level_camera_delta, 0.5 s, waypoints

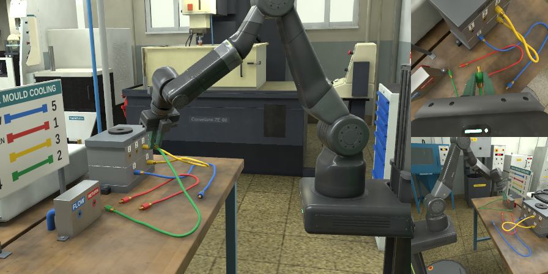R -168 329 1293, -26 89 37, 82 0 57, 16. Base. Camera 527, -1 23 97, 100 3 0

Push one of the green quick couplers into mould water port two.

R496528640499432500484 B500500500
